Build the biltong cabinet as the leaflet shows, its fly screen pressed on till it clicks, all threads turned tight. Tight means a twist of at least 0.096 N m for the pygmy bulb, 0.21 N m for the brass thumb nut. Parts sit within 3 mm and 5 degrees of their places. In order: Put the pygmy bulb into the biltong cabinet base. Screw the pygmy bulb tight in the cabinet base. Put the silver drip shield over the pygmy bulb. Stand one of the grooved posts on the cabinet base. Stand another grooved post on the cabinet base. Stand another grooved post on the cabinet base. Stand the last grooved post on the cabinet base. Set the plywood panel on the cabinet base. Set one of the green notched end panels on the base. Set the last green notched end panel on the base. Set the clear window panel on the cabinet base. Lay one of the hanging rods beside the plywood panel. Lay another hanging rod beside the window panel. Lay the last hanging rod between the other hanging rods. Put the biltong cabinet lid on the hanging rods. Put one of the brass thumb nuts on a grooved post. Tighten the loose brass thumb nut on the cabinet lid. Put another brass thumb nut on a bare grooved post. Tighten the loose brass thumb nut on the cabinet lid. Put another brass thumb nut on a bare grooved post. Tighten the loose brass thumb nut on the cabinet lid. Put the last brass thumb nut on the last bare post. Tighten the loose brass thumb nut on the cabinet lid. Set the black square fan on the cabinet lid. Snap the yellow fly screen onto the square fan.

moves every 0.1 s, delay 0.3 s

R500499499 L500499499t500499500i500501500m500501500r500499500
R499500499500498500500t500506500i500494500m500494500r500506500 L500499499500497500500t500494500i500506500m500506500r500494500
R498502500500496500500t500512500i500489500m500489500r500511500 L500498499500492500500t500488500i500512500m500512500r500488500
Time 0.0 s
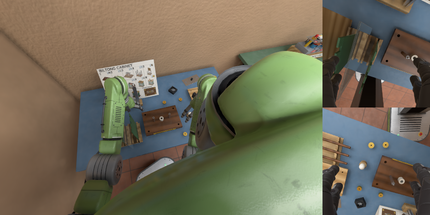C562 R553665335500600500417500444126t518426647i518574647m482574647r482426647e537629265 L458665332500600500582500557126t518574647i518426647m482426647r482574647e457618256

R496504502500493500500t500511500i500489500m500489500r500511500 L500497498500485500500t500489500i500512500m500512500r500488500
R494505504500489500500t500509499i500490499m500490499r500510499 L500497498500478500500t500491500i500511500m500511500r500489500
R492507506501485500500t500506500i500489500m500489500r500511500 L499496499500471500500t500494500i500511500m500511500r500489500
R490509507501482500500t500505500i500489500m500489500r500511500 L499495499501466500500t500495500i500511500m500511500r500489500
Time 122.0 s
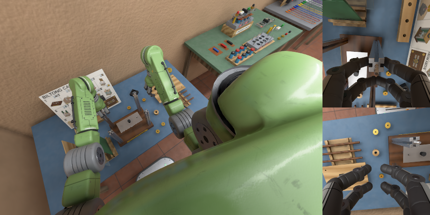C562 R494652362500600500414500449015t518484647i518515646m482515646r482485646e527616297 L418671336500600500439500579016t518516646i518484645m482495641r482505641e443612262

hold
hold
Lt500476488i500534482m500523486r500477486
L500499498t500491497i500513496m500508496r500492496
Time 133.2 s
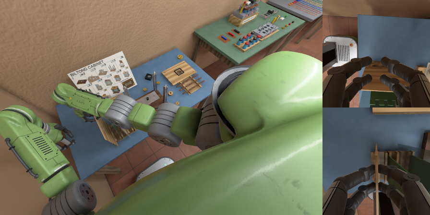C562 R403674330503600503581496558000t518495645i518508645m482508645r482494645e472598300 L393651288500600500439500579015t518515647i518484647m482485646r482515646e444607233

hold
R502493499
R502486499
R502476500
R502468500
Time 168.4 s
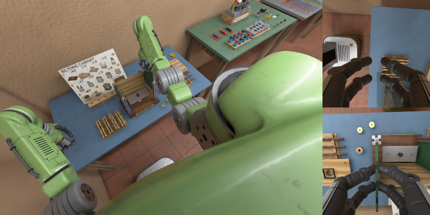C562 R482649405500600500419500442000t518495645i518508645m482508646r482494646e513596335 L393651288500600500439500579015t518515647i518484647m482485646r482515646e444609233

R500524499
R500517498
R500511498
R501508499
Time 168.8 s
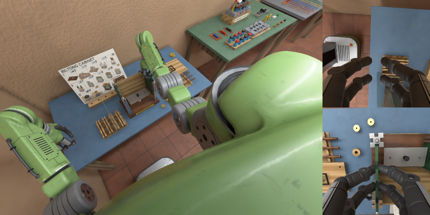C562 R483665405500600500419500442000t518495645i518508645m482508646r482494646e513603334 L393651288500600500439500579015t518515647i518484647m482485646r482515646e444609233

hold
R501502498
hold
hold
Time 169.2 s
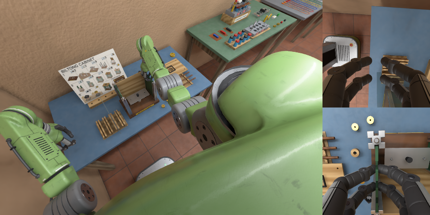C562 R482670405500600500419500442000t518495645i518508645m482508645r482494646e513605334 L393651288500600500439500579015t518515647i518484647m482485646r482515646e444609233

R501500499t500515492i500476487m500476487r500523488
R501499499t500499500i500499500m500499500r500501500
R501498499i500501500m500501500r500499500
Rt500499500i500501500m500501500
Rt500499499i500501499m500501499r500499499
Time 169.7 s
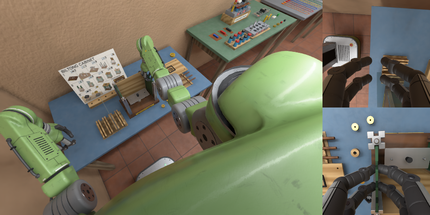C562 R482670405500600500419500442000t518494645i518508645m482508646r482493646e513605334 L393651288500600500439500579015t518515647i518484647m482485646r482515646e444609233

R500498498t500498499i500502499m500502499r500498499
Rt500493500i500506500m500506500r500493500
Ri500506501r500493501
Rt500495501i500503501m500504501r500495501
Rt500498501
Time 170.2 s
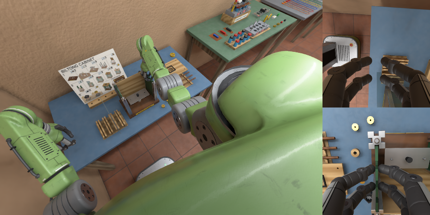C562 R482669405500600500419500442004t518491645i518511645m482511646r482491646e513605334 L393651288500600500439500579015t518515647i518484647m482485646r482515646e444608233

hold
hold
R501490499 L502500506500505500500
R501480499 L505502515500511500500
R501471499 L508503527500519500500
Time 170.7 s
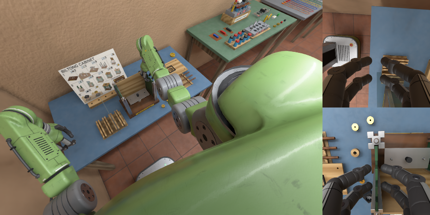C562 R482669405500600500419500442016t518484646i518516646m482516646r482485647e513605334 L393651288500600500439500579015t518515647i518484647m482485646r482515646e444609233

R500468498t500498500i500502500m500502500r500498500 L510504538500527500500
R500473499 L513505548501533500500
R500483499m500501500 L514507555501537500500
R501492499 L515507557501539500500
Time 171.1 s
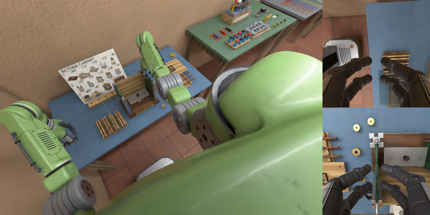C562 R483662405500600500419500442016t518484647i518516646m482516646r482485647e513603334 L395652295500600500452500588015t518515647i518484647m482485646r482515646e442608237

L515506558501540500500
L516506557502540500500
L515506556502539500500
L514505552502536500500
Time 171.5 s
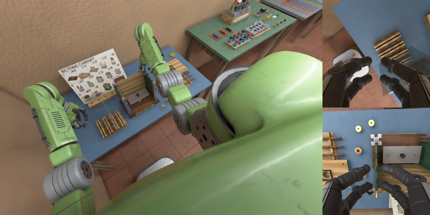C562 R482654405500600500419500442019t518482647i518518646m482517647r482483647e513600334 L400655317500600499502501600015t518515647i518484647m482485646r482515646e438605251

L512504546502533500500
L510504537502527500500
L508503529502521500500
L505501519502514501500e499493519
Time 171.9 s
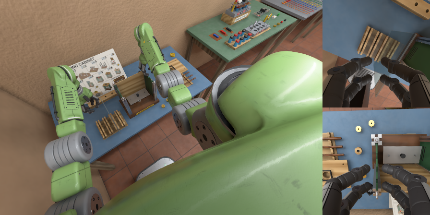C562 R483654405500600500419500442020t518482647i518518646m482517647r482483647e513600333 L406658341501600499555501583015t518515647i518484647m482485646r482515646e436599270

Re499499502 L503500511501509500500e499499512
L501500503501504500500e499501505
Le499499501
hold
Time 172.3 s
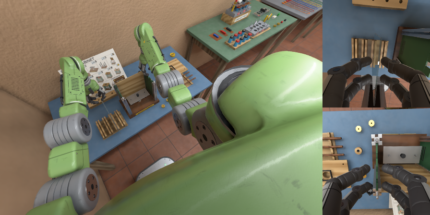C562 R483654404500600500419500442020t518482647i518518646m482517647r482483647e513600333 L409659354500600499579500562015t518515647i518484647m482485646r482515646e435592281

hold
hold
hold
L500507500498501503500
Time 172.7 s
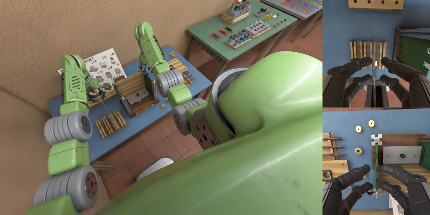C562 R483654404500600500419500442020t518482647i518518646m482517647r482483647e513599333 L410659356500600500581500559015t518515647i518484647m482485646r482515646e435592282

L499515500496501505500
L499519500496500505500
L500519500498500504500
L500519499
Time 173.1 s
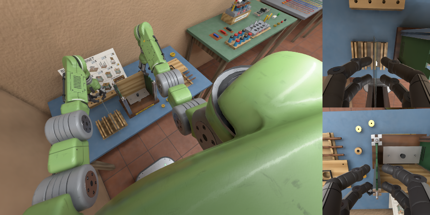C562 R483653405500600500419500442020t518482647i518518646m482517647r482483647e513599334 L409661356497600498581503558015t518515647i518484647m482485646r482515646e435592283

L500518498t500497500i500503500m500502500r500498500
L500515497t500495500i500505500m500504500r500495500
L500510497t500495500m500504500
L500505498t500495500i500505500m500504500r500495500
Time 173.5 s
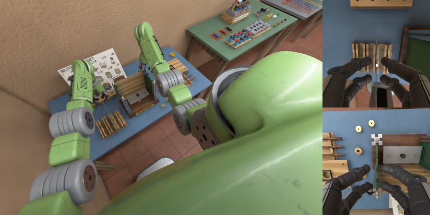C562 R483654404500600500419500442020t518482647i518518646m482517647r482483647e513599333 L409670356493600494581509558015t518515647i518484647m482485646r482515646e436593286

Lt500495500i500505500m500504500r500495500
Lt500495500i500505500m500504500r500495500
L500499497t500500499i500500499m500505500r500495500
Lt500492496i500512494m500511495r500489495
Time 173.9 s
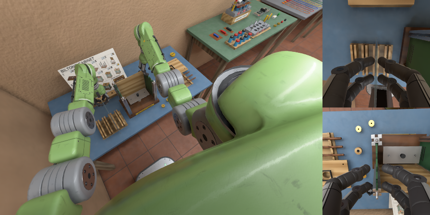C562 R483654404500600500419500442020t518482647i518518646m482517647r482483647e513599333 L409674357493600495581509558003t518509647i518490647m482489646r482510647e436594287

Lt500478487i500532480m500530481r500470481
Lt500466477i500545464m500544464r500456463
Lt500465473i500547459m500546459r500454458
Lt500466474m500545460r500455459
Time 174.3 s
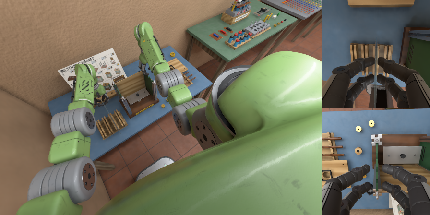C562 R483654404500600500419500442020t518482647i518518646m482517647r482483647e513599333 L409674356493600495581509558000t518507646i518491646m482492647r482507647e436594287

Lr500455460
L501497497
L502496496
hold
hold
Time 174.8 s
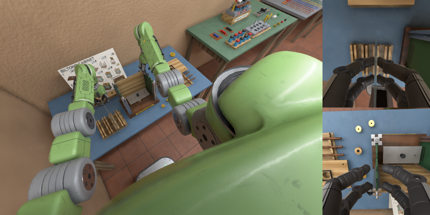C562 R483654404500600500419500442020t518482647i518518646m482517647r482483647e513599333 L409674356493600495581509558000t518505645i518492646m482492645r482506645e436595287

hold
R506498503 L501493497
R514497509 L501485497e499498500
R525495517 L500475498e500498499
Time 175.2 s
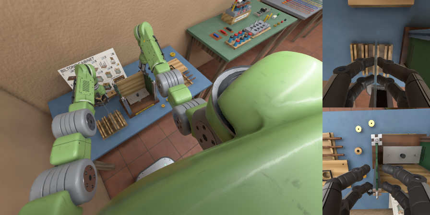C562 R483654404500600500419500442020t518482647i518518646m482517647r482483647e513599333 L409674356493600495581509558000t518505645i518492646m482492645r482506646e436595286

R534494523 L501468498e499494500
R539493527 L503459497
R539493527 L506454496499498500500
R533494522 L509452494499494500500
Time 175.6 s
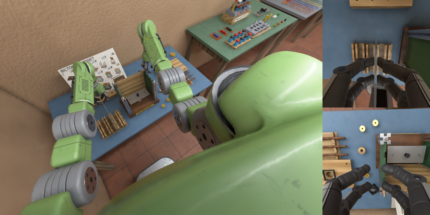C562 R488653409500600500419500442020t518482647i518518646m482517647r482483647e516597336 L409669356493600496581509558000t518505645i518492646m482493645r482506646e437596285

R526494517 L512452492499489499500
R517496510 L515452491500482498500
R510497505 L518454490500475498500
R505498501 L520455490500471498500
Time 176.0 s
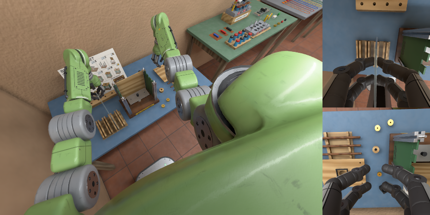C562 R503651421500600499419500442020t518482647i518518646m482517647r482483647e522590345 L411651355492600496579509561000t518505645i518492646m482493645r482506646e438591283

L522456491500470498500
L524457492500470499500
L525458493500471499500t500467476i500547460
L526460495501471499500
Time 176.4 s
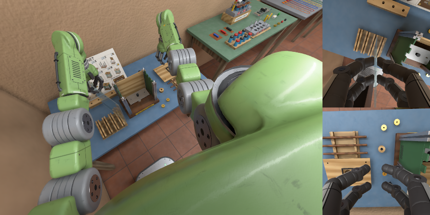C562 R509650425500600500419500442020t518482647i518518646m482517647r482483647e524586348 L419632352496600496555506583000t518505645i518492646m482493645r482506646e441584281

L527462498501472499500
L527467503501474499500
R500498497 L527473509501476499500
L526483517501476499500
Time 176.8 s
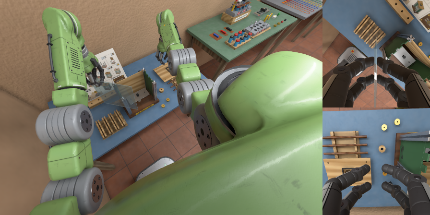C562 R509650425500600500419500442020t518482647i518518646m482517647r482483647e524586348 L429615350499600497516503599000t518505645i518492646m482493645r482506646e445575280

L526493522501476499500
L523501524501478499500e509499523
L521505523502480500500e509500520
Re499498502 L516505519502484500500e507502517
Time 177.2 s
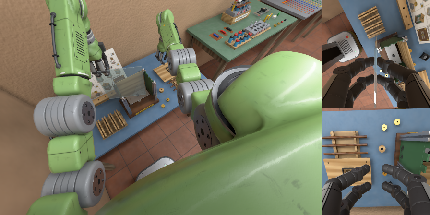C562 R509650425500600500419500442020t518482647i518518646m482517647r482483647e524586349 L441604355500600498479502598000t518505645i518492646m482493645r482506645e449568284

L512504514502487500500e505501513
L507502508502491500500e503499508
L505501503502495499500e501499505
L502500500501498499500
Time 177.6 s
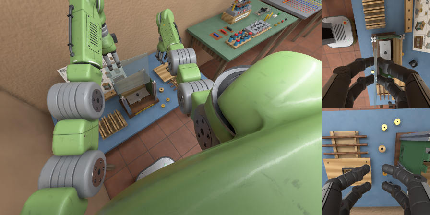C562 R509650425500600500419500442020t518482647i518518646m482517647r482483647e524586348 L450605366500600499451501587000t519505645i518492646m482493645r482506645e454566292

hold
hold
L500498497501500499500
L500498497
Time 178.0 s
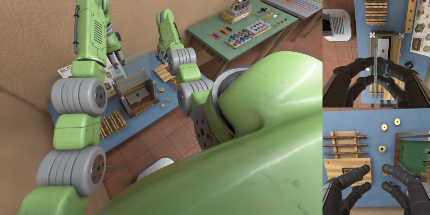C562 R509649425500600500419500442020t518482647i518518646m482517647r482483647e524586348 L452607369500600500443500582000t519505645i518492646m482493645r482506646e455566294

hold
Lm500546459r500455459
R500498496 L499499497
R500498495 L499500497
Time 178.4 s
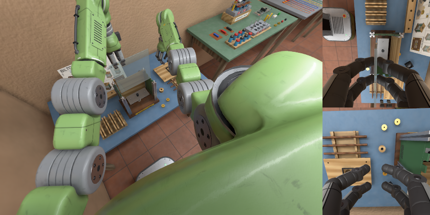C562 R509650425500600500419500442020t518482647i518518646m482517647r482483647e524586348 L452607369501600500443500582000t519505645i518492646m482493645r482506646e455566294

hold
R500498497
hold
hold
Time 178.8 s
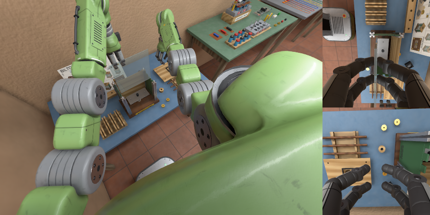C562 R509649424500600500419500442020t518482647i518518646m482517647r482483647e524586348 L452607369501600500443500582000t519505645i518492646m482493645r482506645e455566294

Re500492501 L503502492
L506506488500501499500
L507508487
L506509488499501499500
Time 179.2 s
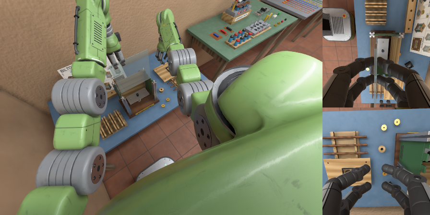C562 R509650425500600500419500442020t518482647i518518646m482517647r482483647e524586348 L452607369501600500443500582000t519505645i518492646m482493645r482506645e455567294

L504507492
L502506495
L500505497e500502500
L500505497e499500501
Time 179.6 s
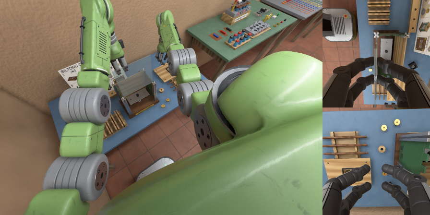C562 R509651425500600500419500442020t518482647i518518646m482517647r482483647e524586348 L455613365501600499444502583000t519505645i518492646m482493645r482506645e456572291

L499504497e499501502
L500504497e499502501
L500501497
L500499497
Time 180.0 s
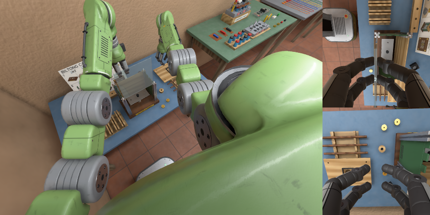C562 R509652425500600500419500442020t518482647i518518646m482517647r482483647e524586348 L455616365501600499444502583000t519505645i518492646m482493645r482506645e456574290

Lt500468477
hold
L500500497
L500506497
L500515497
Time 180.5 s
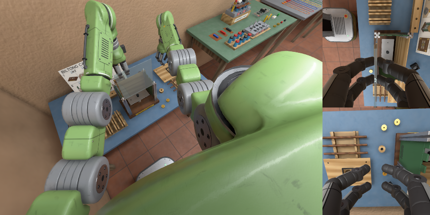C562 R509652425500600500419500442020t518482647i518518646m482517647r482483647e524586348 L455618365501600499444502583000t519505645i518492646m482493645r482506645e456575290

L499527498
L500537498
L499542497
L500543497
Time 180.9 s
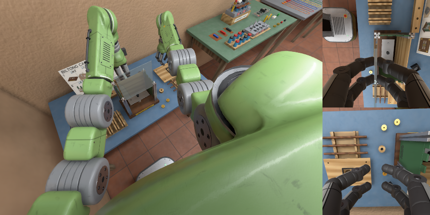C562 R509652425500600500419500442020t518482647i518518646m482517647r482483647e524586348 L455623365501600499444502583000t519505645i518492646m482493645r482506645e456578290

L500542498
L500542498
L500542497
L500541497
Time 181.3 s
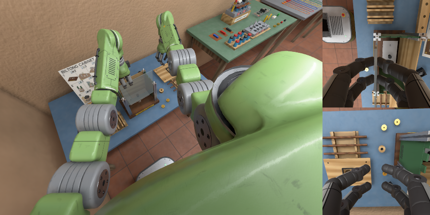C562 R509652425500600500419500442020t518482647i518518646m482517647r482483647e524586348 L455641365501600498444502583000t519505645i518492646m482493645r482506645e456590289

L500537498
L500532498
L500523498
L499517498
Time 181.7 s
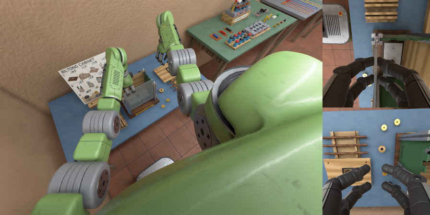C562 R509652425500600500419500442020t518482647i518518646m482517647r482483647e524586348 L455660365501600498444502583000t519505645i518492646m482493645r482506645e456598288

L499510498
L500507497
L500503497
hold
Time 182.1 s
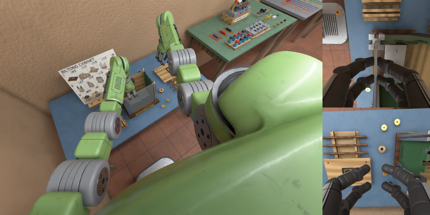C562 R509652425500600500419500442020t518482647i518518646m482517647r482483647e524586348 L455670365501600498444502583000t519505645i518492646m482493645r482506645e456601288

hold
hold
L500500498t500475484i500538473m500538471r500463471
L500498497t500491496i500515494m500515493r500485493
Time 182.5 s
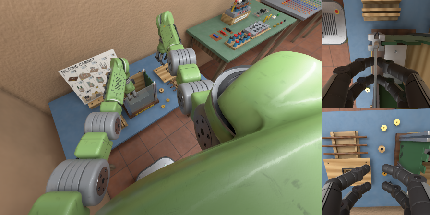C562 R509651425500600500419500442020t518482647i518518646m482517647r482483647e524586349 L455671365501600499444501583000t519505645i518492646m482493645r482506645e456602288

L500498497500500500500t500501500i500500501m500500501r500500501
R500498497 L500497497t500501500i500499500m500499500r500501500
Lt500501499i500499499m500499499r500501499
Lt500501499i500499499m500499499r500501499
Lt500505499i500495499m500495499r500505499
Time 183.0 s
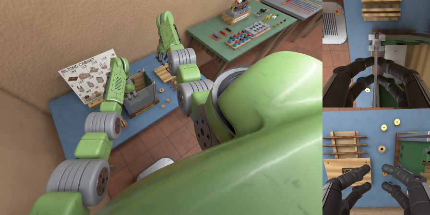C562 R509652425500600500419500442020t518482647i518518646m482517647r482483647e524586348 L455670365501600499444502583000t519507646i518491647m482492646r482507646e456602288

Lt500507500i500493500m500494500r500507500
Lt500506501i500495501m500495501
Li500498501r500503501
hold
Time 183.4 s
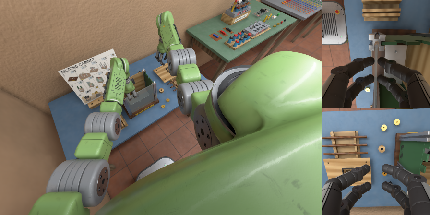C562 R509651425500600500419500442020t518482647i518518646m482517647r482483647e524586348 L455670365501600499444502583005t519510645i518489646m482489646r482510646e456602288

L500499498
hold
hold
hold
